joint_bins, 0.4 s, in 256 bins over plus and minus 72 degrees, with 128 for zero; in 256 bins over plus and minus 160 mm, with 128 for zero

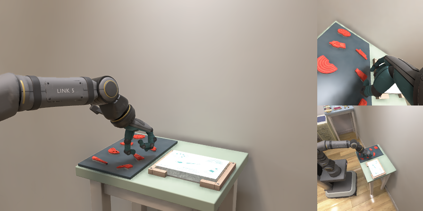R joints -2 -8 4 106 -14 47 25, 474 29 27, 0 1 -100, 98 -21 0, 16, tips 14 19 91, 14 59 91, 5 37 63. Torso joints 242. Base. Camera -47 -595 378, 66 70 -26, 73 -69 -1

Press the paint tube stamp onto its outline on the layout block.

128 128 128 132 127 124 130 52 128 128 128 128 128 128 128 128 128 128 128 128 128
